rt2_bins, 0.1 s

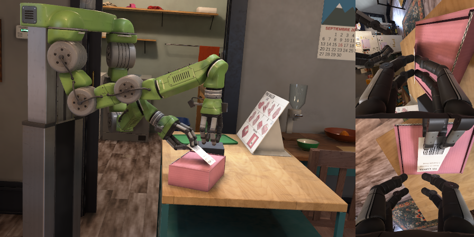R 597 -70 1026, 3 0 -100, 0 100 0, 29, tips 18 -22 146, 18 22 147, -18 23 146, -18 -22 147. L 512 -24 983, 87 1 -49, -49 0 -87, 0, tips 18 5 146, 18 -7 146, -18 -6 146, -18 6 146. Base. Camera 976 -1470 1364, -34 92 -18, 93 35 6

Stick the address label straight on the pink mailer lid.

0 127 134 123 129 128 128 197 128 128 128 128 128 128 128 128 128 128 128 128 126 128 125 128 128 128 255 128 128 128 128 128 128 128 128 128 128 128 128 128 128 128
